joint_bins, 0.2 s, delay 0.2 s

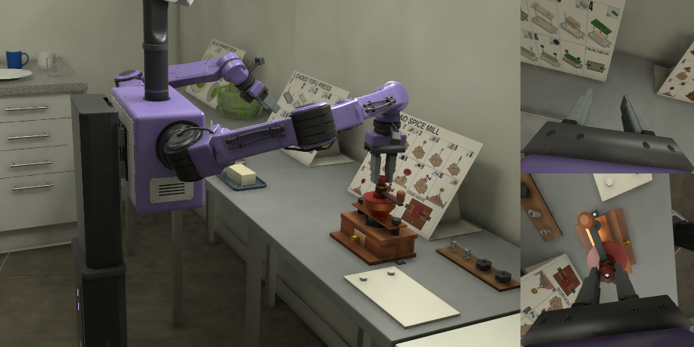R joints 115 37 68 76 77 108 96, 589 -227 194, 0 0 -100, -100 9 0, 29. L joints 128 93 66 123 43 78 21, 534 413 238, 73 10 -67, 14 -99 0, 52. Torso joints 747. Base. Camera -345 -1723 784, 35 88 -32, 93 -36 3

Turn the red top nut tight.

128 128 128 128 128 128 128 57 128 128 128 128 128 128 128 140 128 128 128 128
